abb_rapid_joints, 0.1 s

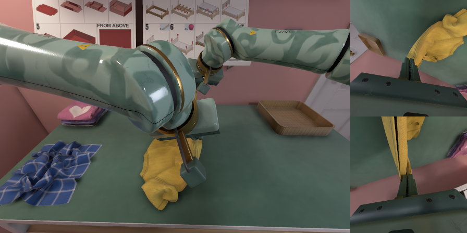R joints 124 22 -103 78 -108 70 -142, 675 -60 256, 54 25 -81, -12 97 22, 3. L joints 128 18 -91 123 101 -83 131, 436 -50 253, 51 -36 -78, 17 93 -32, 3. Torso joints 249. Base. Head 0 36. Camera 192 0 479, 81 0 -58, 0 -100 0
T_ROB_R: MoveAbsJ [123.8,21.6,-102.9,78.5,-108.2,69.6,-142.1], vmax, fine, tool0;
T_ROB_R: g_MoveTo 2.5;
T_ROB_L: MoveAbsJ [128.1,18.2,-91.3,122.7,101.4,-83.1,131.4], vmax, fine, tool0;
T_ROB_L: g_MoveTo 2.6;
Set_torso [248.6];
Set_base [0.0,0.0,0.0];
Set_head [-0.1,35.6];

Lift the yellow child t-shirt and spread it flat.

T_ROB_R: MoveAbsJ [122.7,23.5,-104.3,79.7,-108.9,69.3,-142.6], vmax, fine, tool0;
T_ROB_R: g_MoveTo 1.4;
T_ROB_L: MoveAbsJ [124.8,15.2,-92.2,120.4,98.6,-81.4,131.8], vmax, fine, tool0;
T_ROB_L: g_MoveTo 1.9;
Set_head [-0.1,35.7];
